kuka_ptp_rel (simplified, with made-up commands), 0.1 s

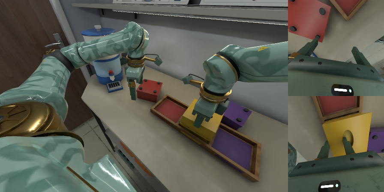R joints 141 -7 -124 89 -71 74 -36, 470 47 98, 8 -7 -99, 100 1 8, 42. L joints 95 70 -67 120 145 -133 40, 427 326 115, -1 0 -100, -87 -49 1, 110. Torso joints 236. Base. Head 42 43. Camera 173 56 415, 54 49 -68, 67 -74 0

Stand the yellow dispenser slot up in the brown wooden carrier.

R: PTP_REL {A1 -0.18, A2 0.02, A3 -0.11, A4 0.25, A5 -0.14, A6 -0.35, A7 0.35}
R: GRIP(34.4)
